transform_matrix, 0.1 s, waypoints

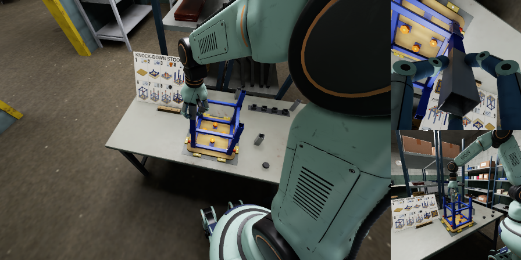R 424 120 322, 0 3 -100, 44 90 3, 26, tips 0 -19 145, 20 10 146, -19 10 146. Base. Camera 42 195 783, 54 -12 -84, -21 -98 0
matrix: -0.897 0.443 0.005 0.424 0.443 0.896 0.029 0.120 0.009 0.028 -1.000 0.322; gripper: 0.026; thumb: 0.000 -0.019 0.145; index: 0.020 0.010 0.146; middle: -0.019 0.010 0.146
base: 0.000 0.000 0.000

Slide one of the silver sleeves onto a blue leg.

matrix: -0.897 0.443 0.004 0.424 0.443 0.896 0.029 0.120 0.009 0.027 -1.000 0.302; gripper: 0.012; thumb: 0.000 -0.012 0.142; index: 0.005 0.005 0.139; middle: -0.007 0.004 0.140
